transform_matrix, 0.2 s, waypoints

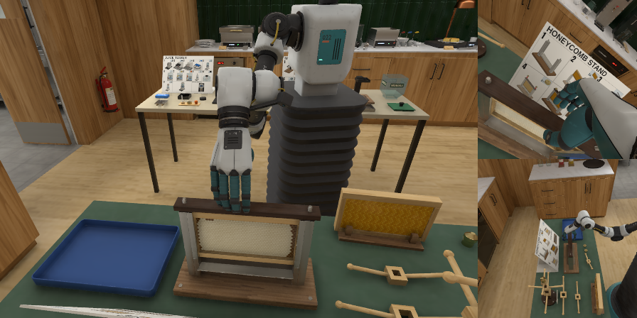R 578 -351 259, 1 7 -100, 98 -18 0, 48, tips 15 15 124, 21 79 126, 4 79 125, -13 79 122, -28 81 109. Base. Camera 1013 -397 599, -86 7 -50, 9 100 -2
matrix: 0.177 0.984 0.013 0.578 0.982 -0.177 0.065 -0.351 0.067 0.001 -0.998 0.259; gripper: 0.048; thumb: 0.015 0.015 0.124; index: 0.021 0.079 0.126; middle: 0.004 0.079 0.125; ring: -0.013 0.079 0.122; little: -0.028 0.081 0.109
base: 0.000 0.000 0.000

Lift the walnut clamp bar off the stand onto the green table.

matrix: 0.177 0.984 0.013 0.578 0.982 -0.177 0.066 -0.352 0.067 0.001 -0.998 0.241; gripper: 0.041; thumb: 0.015 0.019 0.124; index: 0.021 0.075 0.126; middle: 0.004 0.075 0.125; ring: -0.013 0.075 0.122; little: -0.028 0.078 0.109
